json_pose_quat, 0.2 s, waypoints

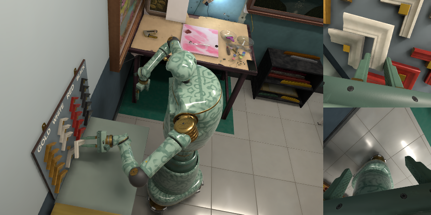R 300 -377 -8, 0 1 -100, -56 -83 0, 110. L 594 206 176, 99 7 -8, 11 -72 69, 28. Base. Camera 322 1000 1389, -9 -67 -74, -99 0 12
{"right": {"position": [0.300, -0.377, -0.008], "rotation": [0.003, -0.956, 0.292, 0.001], "gripper": 0.110}, "left": {"position": [0.594, 0.206, 0.176], "rotation": [0.230, 0.674, 0.295, 0.637], "gripper": 0.028}, "base": [0.000, 0.000, 0.000]}

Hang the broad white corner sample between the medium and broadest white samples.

{"left": {"position": [0.604, 0.218, 0.186], "rotation": [0.263, 0.618, 0.278, 0.687], "gripper": 0.000}}
